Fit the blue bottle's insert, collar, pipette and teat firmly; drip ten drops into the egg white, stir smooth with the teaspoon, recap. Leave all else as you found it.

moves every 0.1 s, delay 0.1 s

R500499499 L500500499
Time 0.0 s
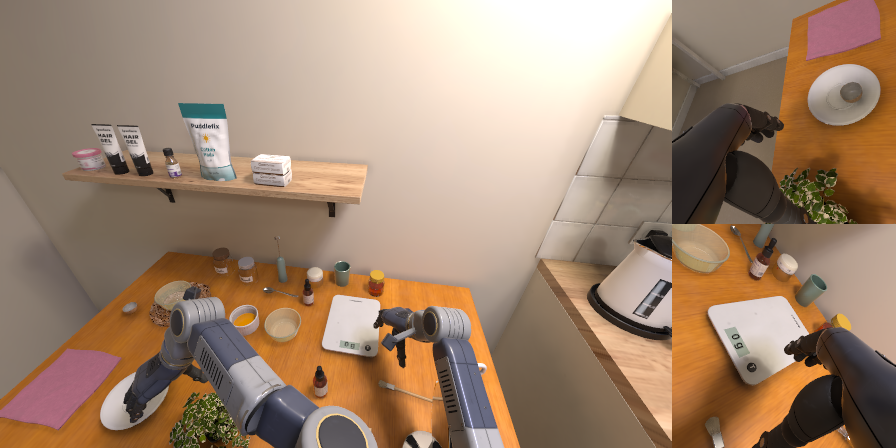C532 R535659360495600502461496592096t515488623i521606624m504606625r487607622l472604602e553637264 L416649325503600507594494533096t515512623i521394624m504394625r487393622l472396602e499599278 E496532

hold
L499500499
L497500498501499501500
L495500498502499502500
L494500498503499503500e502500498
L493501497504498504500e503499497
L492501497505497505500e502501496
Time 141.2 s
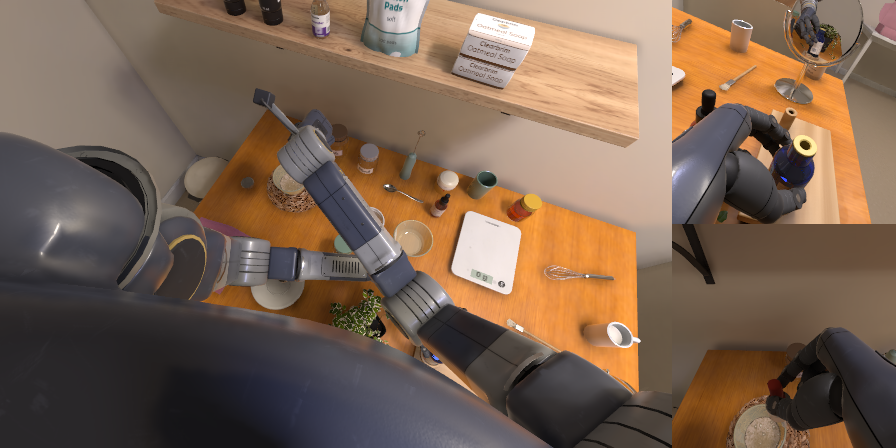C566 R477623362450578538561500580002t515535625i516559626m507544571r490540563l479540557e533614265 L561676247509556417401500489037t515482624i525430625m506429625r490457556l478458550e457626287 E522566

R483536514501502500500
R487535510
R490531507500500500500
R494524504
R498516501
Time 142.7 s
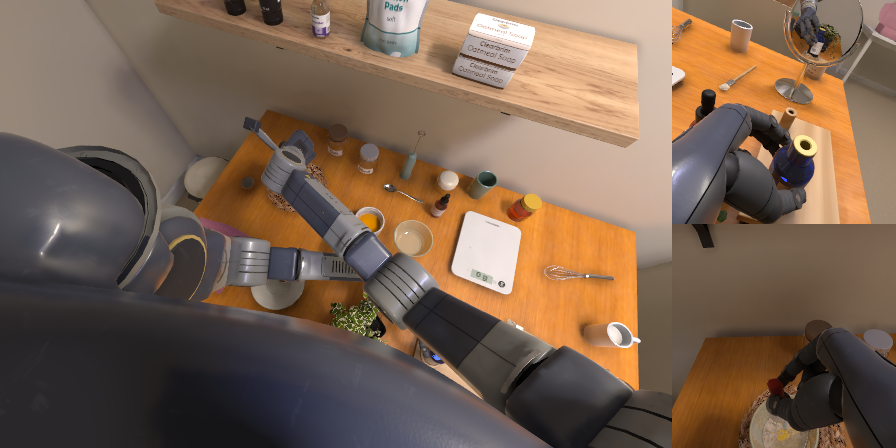C566 R467646370452578540564500577000t515536624i516559626m507544570r490541562l479540556e526608270 L561676247509556417401500489037t515482624i525430625m506429625r490457556l478458550e457626287 E522566

hold
hold
Rt501505499i500496499
Rt501506498m500500499
Rr499500499l501500499
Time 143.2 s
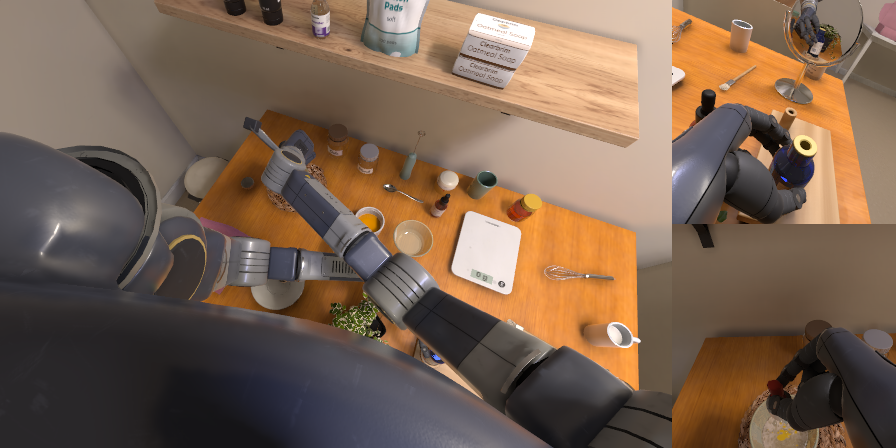C566 R467646370452578540564500577000t515536624i516559625m507544569r490541561l478540555e526608270 L561676247509556417401500489037t515482624i525430625m506429625r490457556l478458550e457626287 E522566

Ri501495498
Rt501504499m500500499
hold
hold
hold
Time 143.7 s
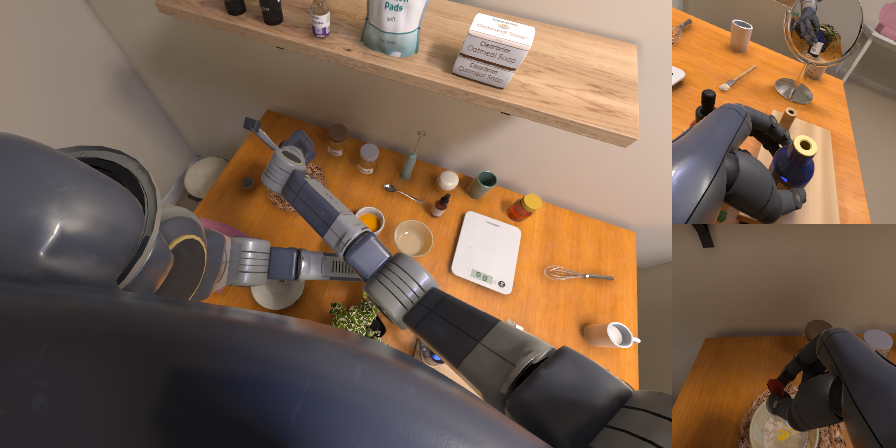C566 R467646370452578540564500577000t515537624i516559625m507544567r490541560l479540555e526608270 L561676247509556417401500489037t515482624i525430625m506429625r490457556l478458550e457626287 E522566

hold
Rt502509497i501492498m500500499r500501499l500501499
Rt502510497i501491498m500501498r500501498l500501498
Rm500500497r500501497
Ri501491497m500500497l500501498
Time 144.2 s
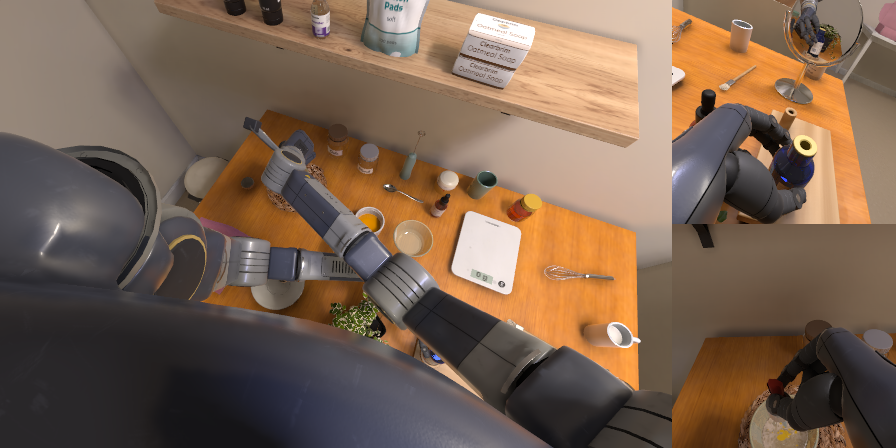C566 R467646370452578540564500577000t515537624i516558625m507544566r490542559l478541554e526608270 L561676247509556417401500489037t515482624i525430625m506429625r490457556l478458550e457626287 E522566

Rm500501498r500501498l500501498
hold
hold
R500491499t501506498i501494498
R501482498t501503499i501497499m500499501r500500501l501499501
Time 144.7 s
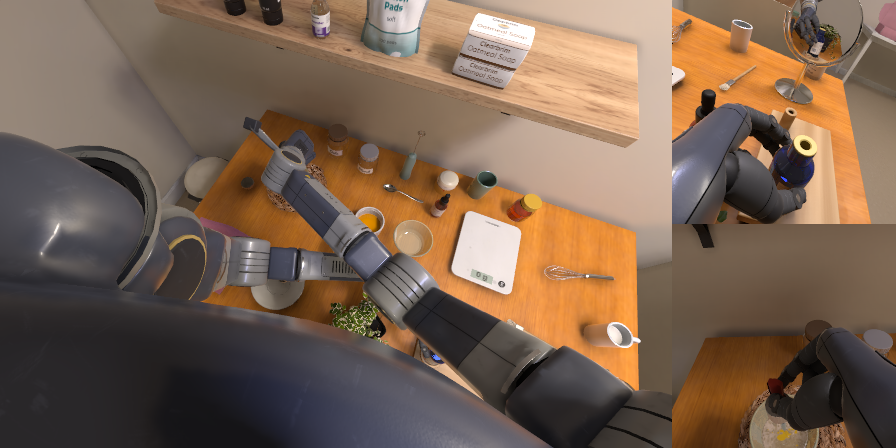C566 R467646370452578540564500577000t516538624i516558625m507545563r490543556l478542551e526608270 L561676247509556417401500489037t515482624i525430625m506429625r490457556l478458550e457626287 E522566

R505471495500498500500m500499502r500499502l501499502
R511464491500495500500m500499503r500499503
R518460487500493500500i500495499l500499502
R523462484500491500500t500506498i500494498
R524474482500489500500t501507498i501493498
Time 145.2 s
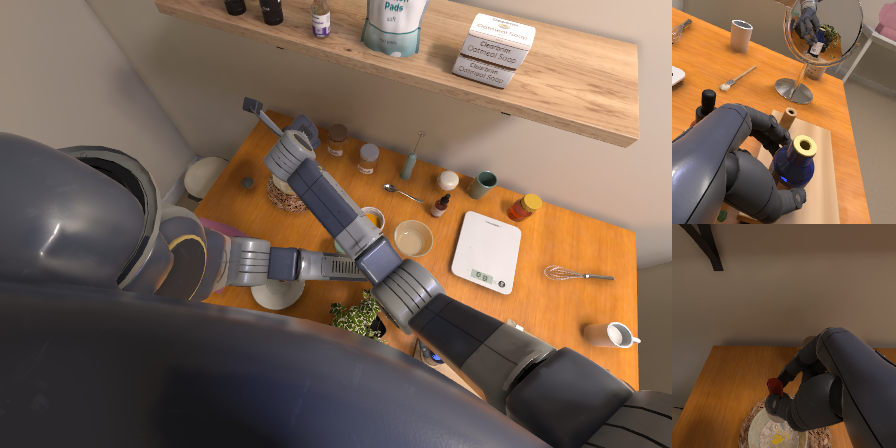C566 R472628366448578536557500582000t516537624i516559626m507544566r490542559l478540554e532613266 L561676247509556417401500489037t515482624i525430625m506429625r490457556l478458550e457626287 E522566

R524488482500489500500i501492497m500500499r500500498l500501499
R521497485500491500500t501508497i501492497m500500498r500501498l501501498
R515501489500494500500t501509497i501491497m500500497r500501497
R508502493500497500500m500501498l500501498
R502501497t501507498i501493498m500501498
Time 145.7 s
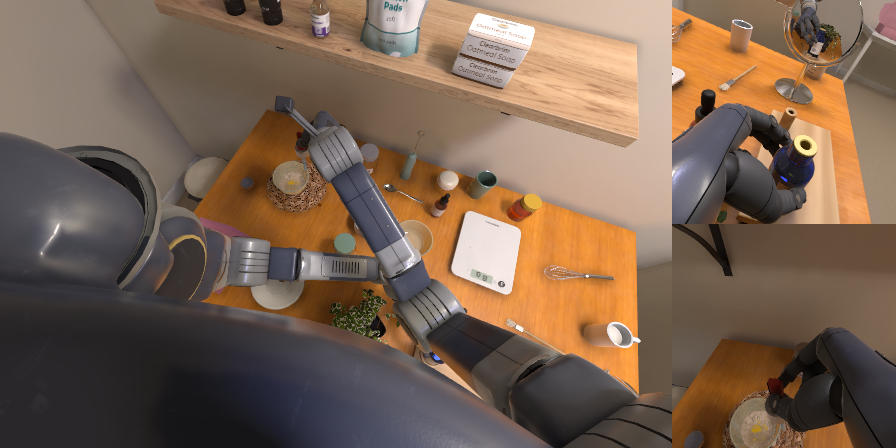C566 R482623358444578528544500590000t516537624i516558625m507544565r490543557l479541552e539619261 L561676247509556417401500489037t515482624i525430625m506429625r490457556l478458550e457626287 E522566

Rt500504499i500496499m499500500
Rt500503499i500497499m500499502r500499502l501499502
Rm500499503
Rr500499503l501499503
Rm500500502 L500500500
